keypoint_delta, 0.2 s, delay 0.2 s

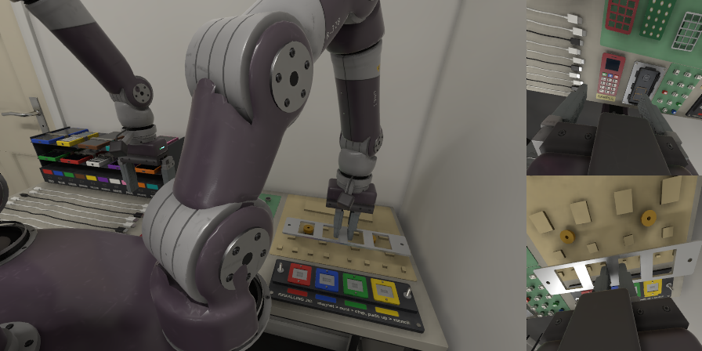R 189 367 462, 0 100 1, 96 0 -27, 19. L -268 294 531, 0 100 0, 98 0 -22, 94. Base. Camera 438, 0 44 90, 100 -1 0

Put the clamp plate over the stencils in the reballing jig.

R479501418507500495491501501 L500500500500500500500500500 B500500500
